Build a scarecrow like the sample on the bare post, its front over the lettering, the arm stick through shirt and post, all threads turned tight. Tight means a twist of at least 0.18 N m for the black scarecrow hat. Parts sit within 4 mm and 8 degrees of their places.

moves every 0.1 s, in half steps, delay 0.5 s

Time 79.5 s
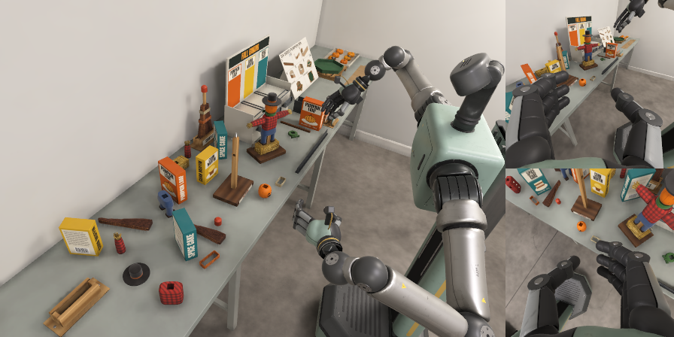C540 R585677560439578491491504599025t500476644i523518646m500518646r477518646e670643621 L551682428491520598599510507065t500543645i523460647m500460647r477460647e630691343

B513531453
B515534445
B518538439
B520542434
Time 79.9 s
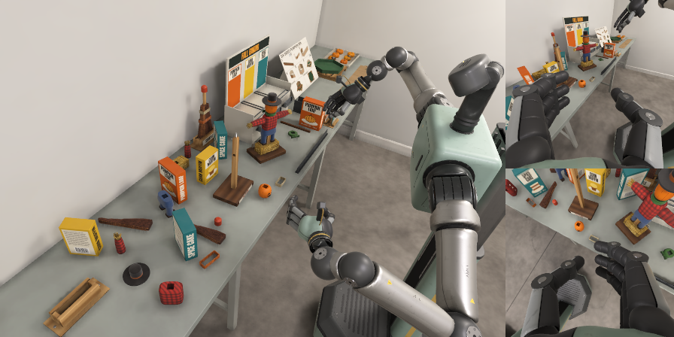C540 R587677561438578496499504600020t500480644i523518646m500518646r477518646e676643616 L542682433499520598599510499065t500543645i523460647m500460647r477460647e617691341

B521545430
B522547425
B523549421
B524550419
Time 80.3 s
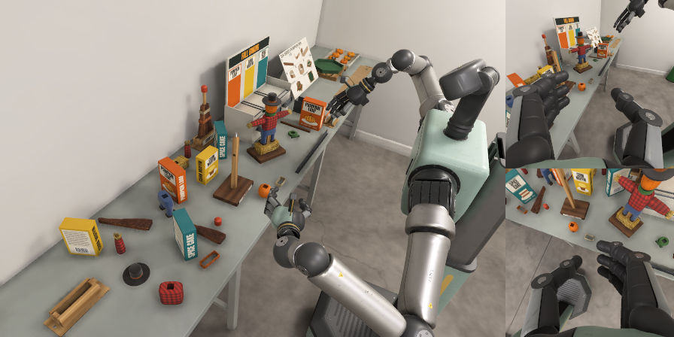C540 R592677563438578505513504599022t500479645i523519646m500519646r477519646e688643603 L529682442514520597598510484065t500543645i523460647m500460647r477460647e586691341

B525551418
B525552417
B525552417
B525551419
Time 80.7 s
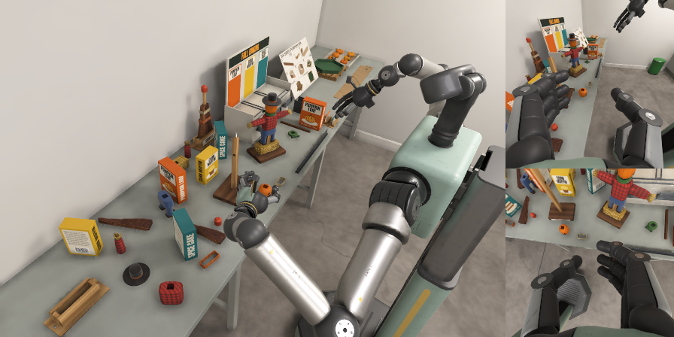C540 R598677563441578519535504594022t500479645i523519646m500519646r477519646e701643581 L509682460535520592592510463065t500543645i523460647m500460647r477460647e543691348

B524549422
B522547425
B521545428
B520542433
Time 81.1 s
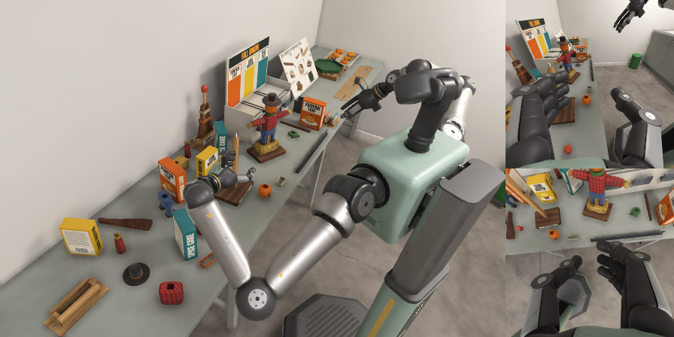C540 R605677563447578533557504582022t500479645i523519646m500519646r477519646e709643554 L494682484557520580580510441065t500543645i523460647m500460647r477460647e499691368

B518539439
B516535444
B513530452
B511526458
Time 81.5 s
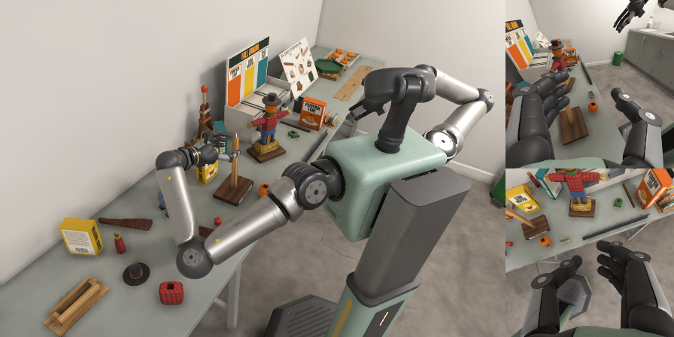C540 R611677560456578544575504567022t500479645i523519646m500519646r477519646e711643528 L485682510574520565564510424065t500543645i523460647m500460647r477460647e463691395

B509522466
B507517474
B505511483
B502505491
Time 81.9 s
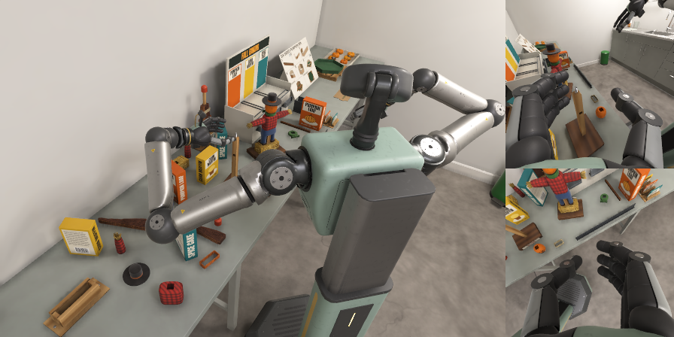C540 R615677558465578551585504553022t500479645i523519646m500519646r477519646e708643509 L482682529584520551550510414065t500543645i523460647m500460647r477460647e441691421

hold
hold
hold
hold
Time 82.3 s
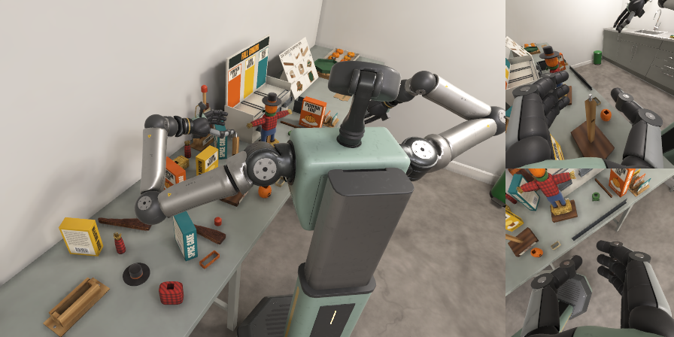C540 R617677556469578554589504545022t500479645i523519646m500519646r477519646e706643500 L482682539588520544543510410065t500543645i523460647m500460647r477460647e433691434

hold
hold
hold
hold
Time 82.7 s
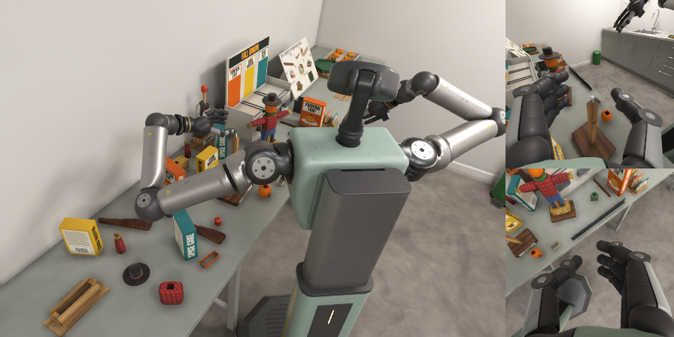C540 R618677556469578554589504545022t500479645i523519646m500519646r477519646e706643499 L483682539588520544543510410065t500543645i523460647m500460647r477460647e432691434

L481502518
L459510545
L446522566
L444532574
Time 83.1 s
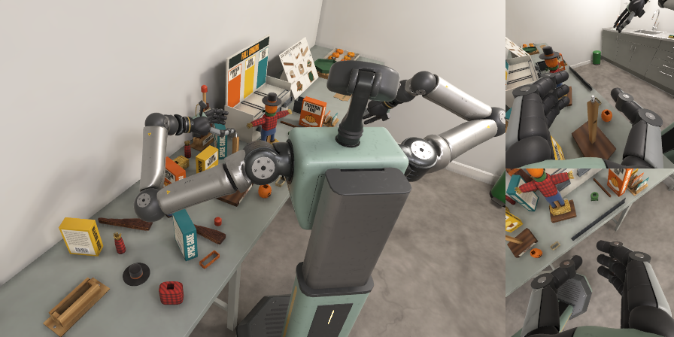C540 R618677556469578554589504545022t500479645i523519646m500519646r477519646e706643500 L483682539588520544543510410065t500543645i523460647m500460647r477460647e432691434

L457528553e481430534
L476516526e489456518
L490510510e496476509
L491508508e498482508
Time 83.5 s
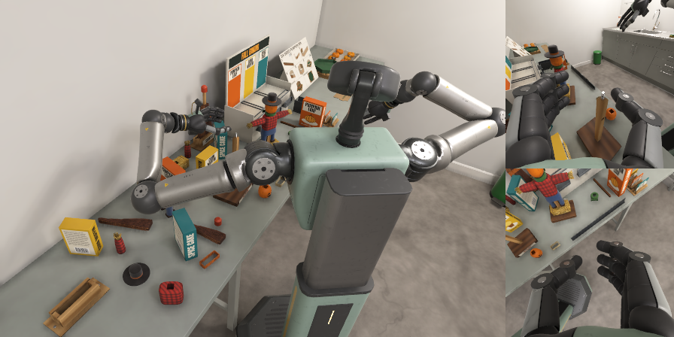C540 R618677556469578554589504545022t500479645i523519646m500519646r477519646e706643499 L475685548588520543542510410065t500543645i523460647m500460647r477460647e428682440

L490508510e497480511
L491510512e497476511
L490508510e497474511
L492508509
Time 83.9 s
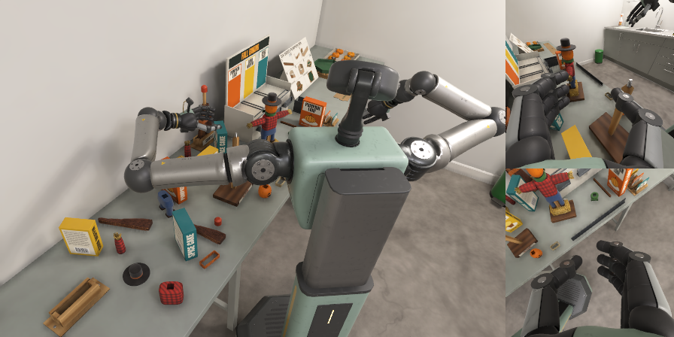C540 R618677556469578554589504545022t500479645i523519646m500519646r477519646e706643499 L468690557588520543542510410065t500543645i523460647m500460647r477460647e425671445

L489508509
L484510509500498500500
L485510511e504534523
L484518512498498501500e505540532
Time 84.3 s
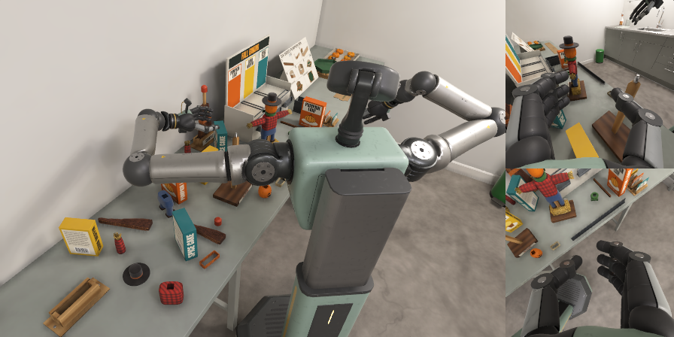C540 R618677556469578554589504545022t500479645i523519646m500519646r477519646e706643499 L465692560588520544542510410065t500543645i523460647m500460647r477460647e425666448

L475526517498498504500e507534544
L468532521498498504500e507526556
L466534522497498502500e512520560
L456544523491492508500e512508556
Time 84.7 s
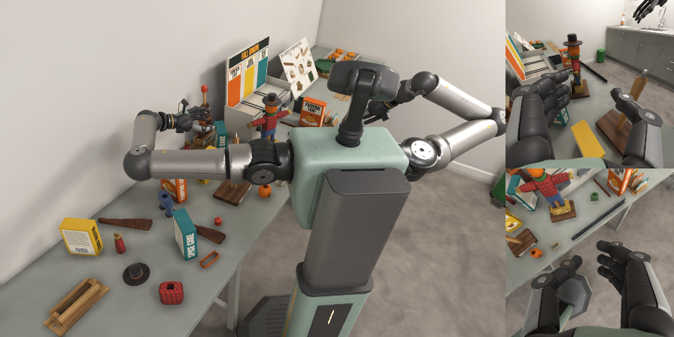C540 R618677556469578554589504545022t500479645i523519646m500519646r477519646e706643499 L462695563587520544543510410065t500543645i523460647m500460647r477460647e425667451

L440558523481482516500
L428570519474474522500
L424576509468472525500
L424580500467470526500
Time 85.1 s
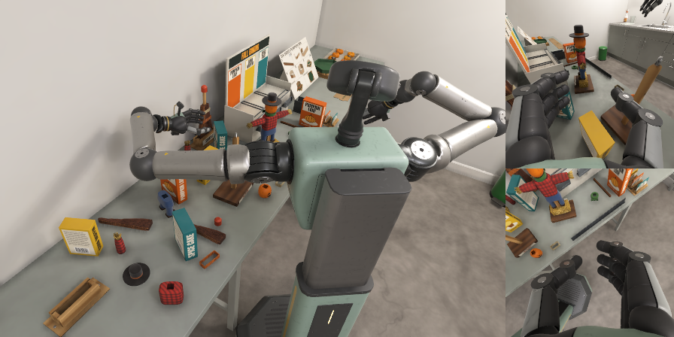C540 R618677556469578554589504545022t500479645i523519646m500519646r477519646e706643499 L454703568586523546545508411065t500543645i523460647m500460647r477460647e427673462

L424580493467468526500
L426582485468470525500
L434582478472474523500
L446578478479480519500
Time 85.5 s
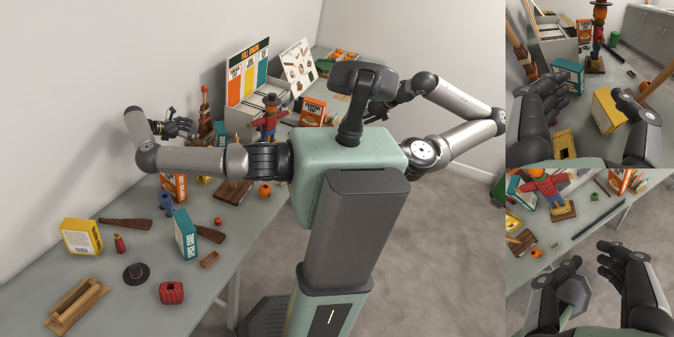C540 R618677556469578554589504545022t500479645i523519646m500519646r477519646e706643499 L440717572574542553558500419065t500543645i523460647m500460647r477460647e428673469

L463568484488486511500
L482544489494492506500
L497516495
hold
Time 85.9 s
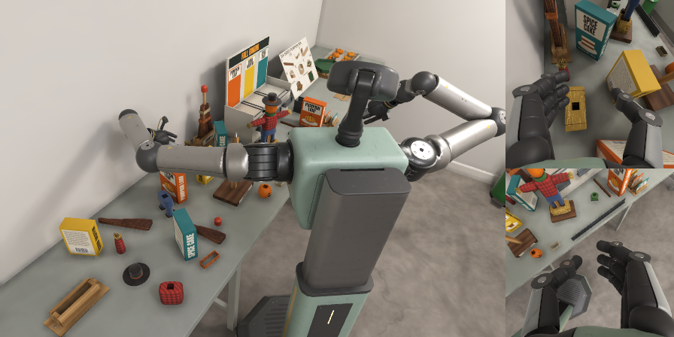C540 R618677556469578554589504545022t500479645i523519646m500519646r477519646e706643499 L424736569553566554575494434065t500543645i523460647m500460647r477460647e428673469

L503496498
hold
hold
hold
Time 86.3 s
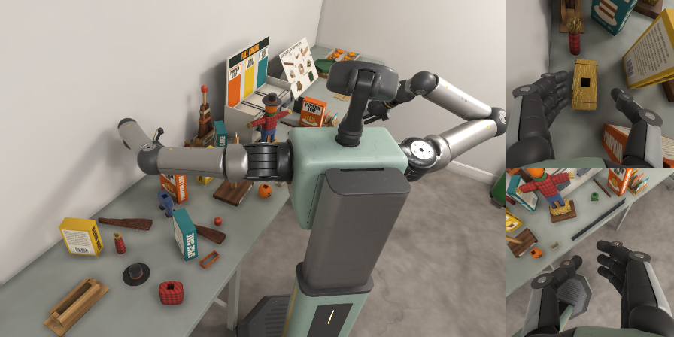C540 R618677556469578554589504545022t500479645i523519646m500519646r477519646e706643499 L418746567546571553579494440065t500543645i523460647m500460647r477460647e428676469

hold
hold
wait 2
L505514504501504502500
L504532511501508502500
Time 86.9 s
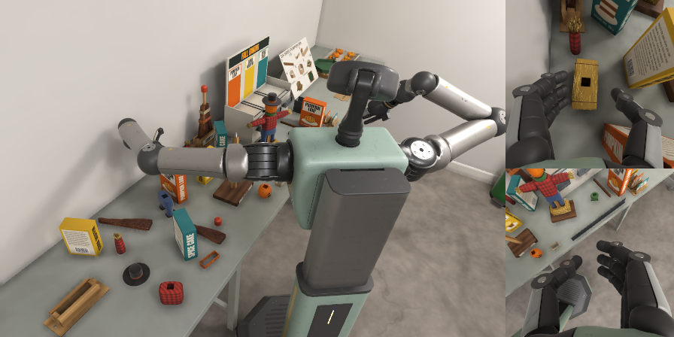C540 R618677556469578554589504545022t500479645i523519646m500519646r477519646e706643499 L418746567546572553579494440065t500543645i523460647m500460647r477460647e428676469

L505546513
L508554509500504500500t500498500i500502500m500502500r500502500
L506554503t500495500i500505500m500505500r500505500
L506542503t500491500i500509500m500509500r500509500
L504524500t500489500i500505500m500505500r500505500
Lt500495500i500505500m500505500r500505500
Lt500499500i500501500m500501500r500501500
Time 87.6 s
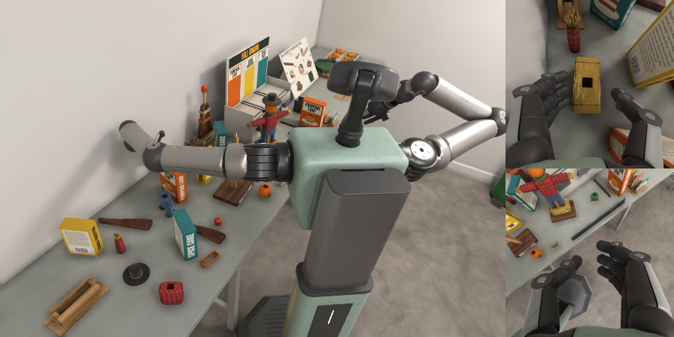C540 R618677556469578554589504545022t500479645i523519646m500519646r477519646e706643499 L419754570547572551577495437065t500543645i523460647m500460647r477460647e432680479

Lt500491498i500506499m500506499r500506499
Lt500481496i500510498m500511498r500510498
Lt500475493i500513497m500514497r500514497
hold
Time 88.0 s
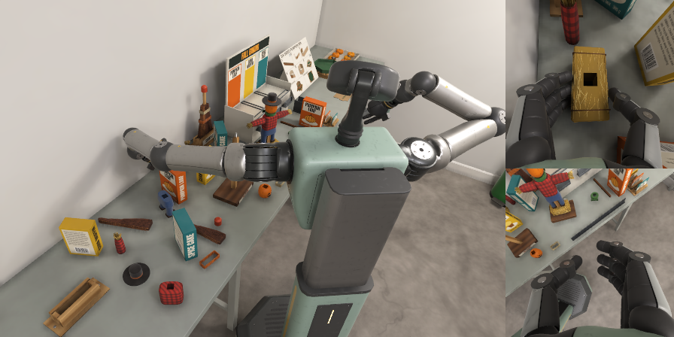C540 R618677556469578554589504545022t500479645i523519646m500519646r477519646e706643499 L419762571548572551577495436052t500536645i523466647m500466647r477466647e435683483

Lt500475493i500513498m500516497r500515497
L503494498i500512498
L503470498500502500500
L507440500i500509498
L516406507504504502500e475462461
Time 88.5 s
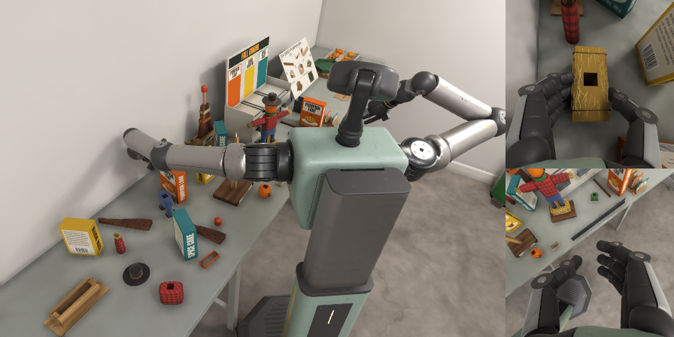C540 R618677556469578554589504545022t500479645i523519646m500519646r477519646e706643499 L419762571548572551577495436049t500534645i523469646m500467647r477468647e435683482

L529388511507508505500t500477494m500515497r500514497
L542380513510510506500t500478494i500508499
L552382514510512506500
L560390516511512503500
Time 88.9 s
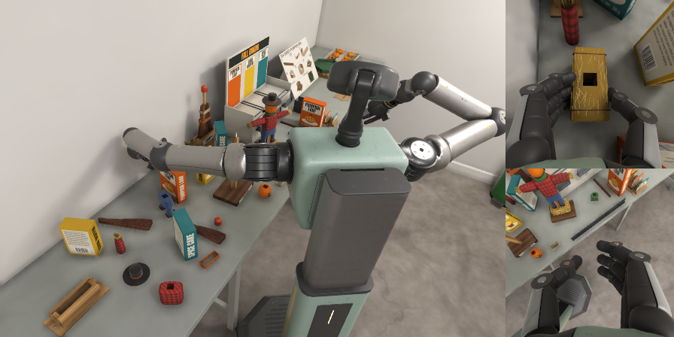C540 R617677556469578554589504545022t500479645i523519646m500519646r477519646e706643499 L420756571548571551576495435048t500534645i523471646m500467647r477468647e433680480

L570394517511512503500t500479494
L581404516510512501500
L590410515511512498500
L598420517509512495500
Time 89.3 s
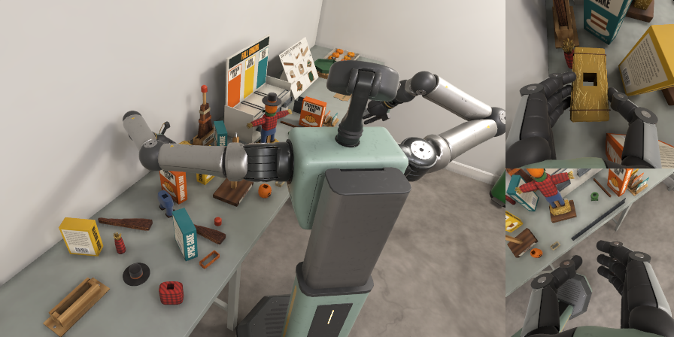C540 R618677556469578554589504545022t500479645i523519646m500519646r477519646e706643499 L428732574548570552572503430048t500534645i523471646m500467647r477468647e428672470

L603428519508512493500e504496519
L609436520506512490500
L611442519503514489500
L615450519501516490500t500480495i500507499m500514497r500513498
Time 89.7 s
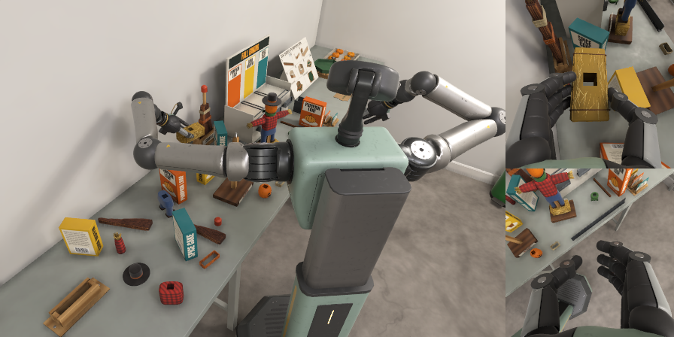C540 R618677556469578554589504545022t500479645i523519646m500519646r477519646e706643499 L444711578552567553565509425048t500534645i523471646m500467647r477468647e427668467

L617456518498516489500
L620460516497516490500
L620464511495518491500r500513497
L621466509495520491500i500506498e532488571
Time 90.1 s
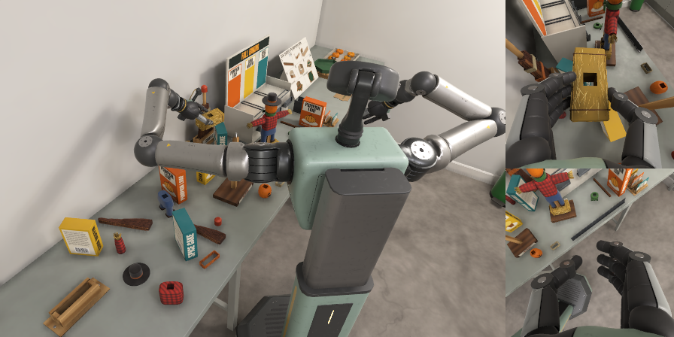C540 R618677556469578554589504545022t500479645i523519646m500519646r477519646e706643499 L468697582561562550558508419048t500534645i523471646m500467647r477468647e428668473

L622468508493520495500t500481495e538478570
L622470503493522500500e543466570
L625474497492524502500e550464575
L623474493493524504500e556460572
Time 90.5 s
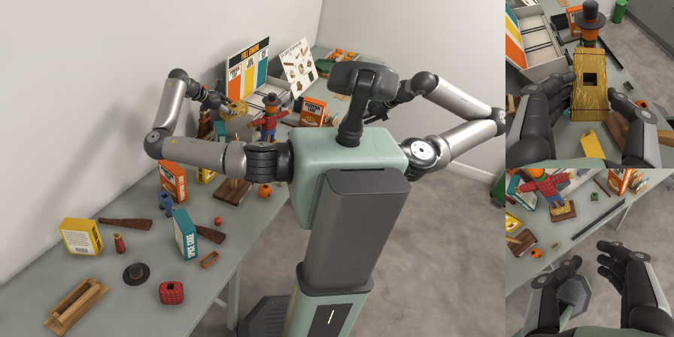C540 R618677556469578554589504545022t500479645i523519646m500519646r477519646e706643499 L490689586569559542550504413048t500534645i523471647m500467647r477468647e434671487

L623474489493524508500e562446571
L620472484494524513500t500480495i500507499e572436569
L617472478496522516500e577426562
L601472479497518515500e573436550
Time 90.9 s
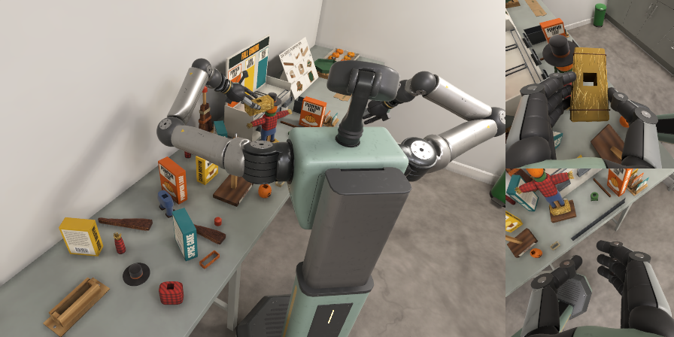C540 R618677556469578554589504545022t500479645i523519646m500519646r477519646e706643499 L520682587576560525533497406048t500534645i523471646m500467647r477468647e443664503

L580472482500514512500e562444536
L544482488501508506500e536466518
hold
hold
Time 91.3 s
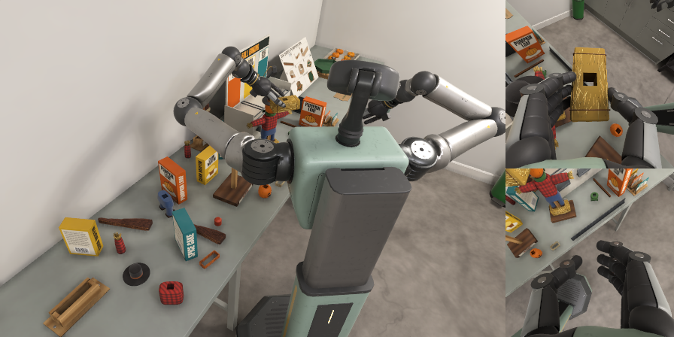C540 R618677556469578554589504545022t500479645i523519646m500519646r477519646e706643499 L543678585574566510518494402048t500534645i523471646m500467647r477468647e457651517

hold
hold
hold
hold
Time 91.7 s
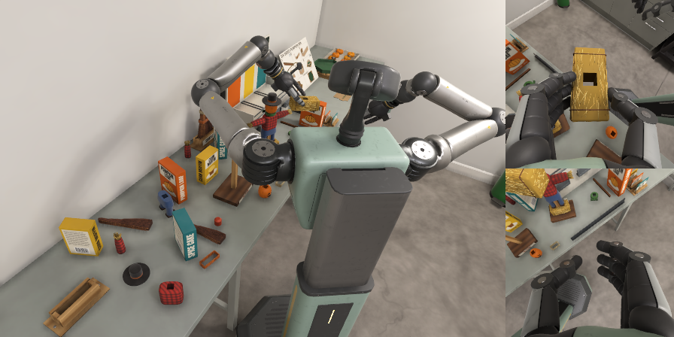C540 R618677556469578554589504545022t500479645i523519646m500519646r477519646e706643499 L558674582569572503510495401048t500534645i523471646m500467647r477468647e465643522

hold
L495500496
hold
L498498497
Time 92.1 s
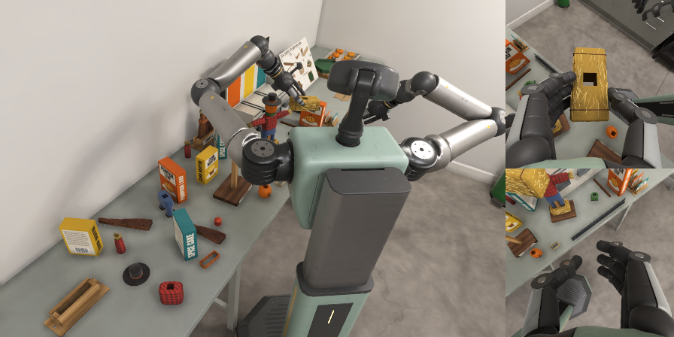C540 R618677556469578554589504545022t500479645i523519646m500519646r477519646e706643499 L558674582570572503510495401048t500534645i523471646m500467647r477468647e465643522

hold
B500499502
B498497509
B496494519
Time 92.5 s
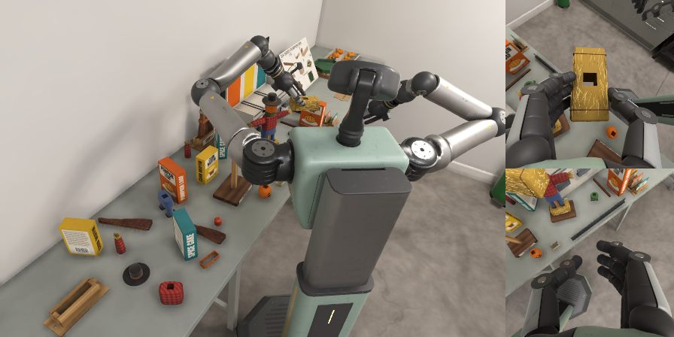C540 R618677556469578554589504545022t500479645i523519646m500519646r477519646e706643499 L557674582570572503510495401048t500534645i523471646m500467647r477468647e464643521

B494490530
B492487539
B491484547
B490481555
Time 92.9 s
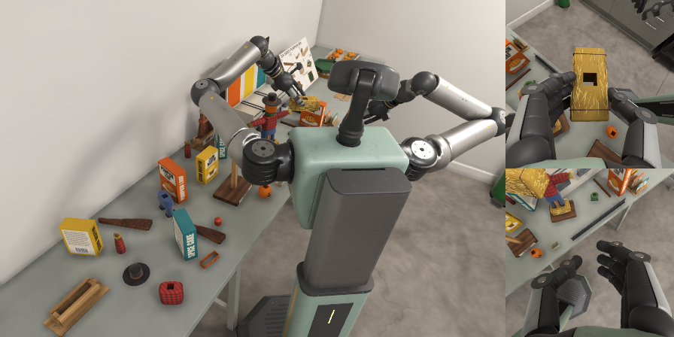C540 R617677557469578554589504546022t500479645i523519646m500519646r477519646e706643500 L557674582570572504511495401048t500534645i523471646m500467647r477468647e464643520

B488479562
B487477568
B487475572
B486473577
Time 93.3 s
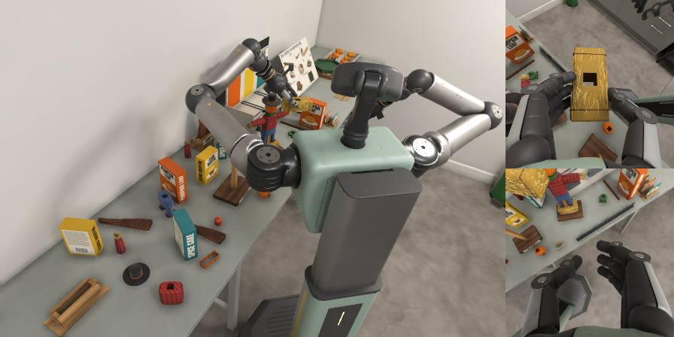C540 R609677558463578550583504556022t500479645i523519646m500519646r477519646e704643513 L546674576569572512522495403048t500534645i523471646m500467647r477468647e461643505

B485473578
B485473580
B486473580
B486473578
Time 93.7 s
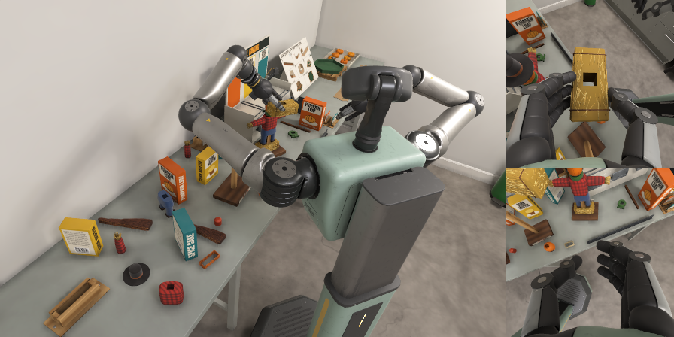C540 R593677559452578540568504574022t500479645i523519646m500519646r477519646e696643534 L527674562564572527544495410048t500534645i523471646m500467647r477468647e461643477

B486474575
B487476572
B488478567
B489480559
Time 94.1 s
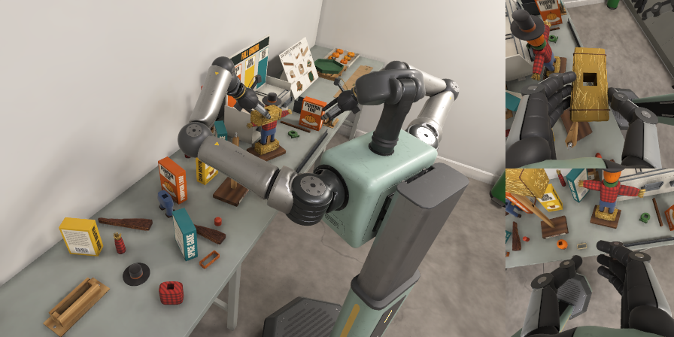C540 R578677557445578529551504586022t500479645i523519646m500519646r477519646e682643556 L513674546557572540562495422048t500534645i523471646m500467647r477468647e467643445

B490482553
B491485544
B493488535
B495492525
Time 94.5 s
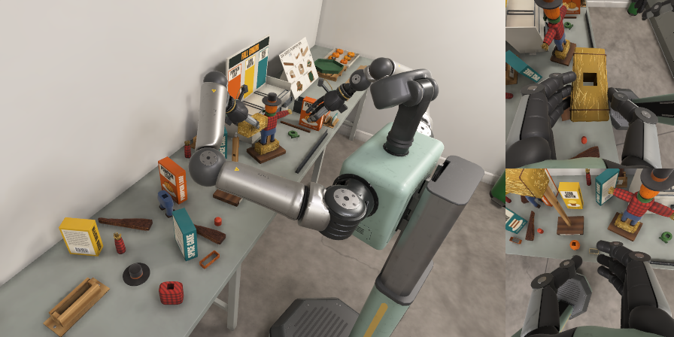C540 R563677551440578516531504595022t500479645i523519646m500519646r477519646e666643573 L502674527547572552577495437048t500534645i523471646m500467647r477468647e479643418

B497495516
hold
hold
hold
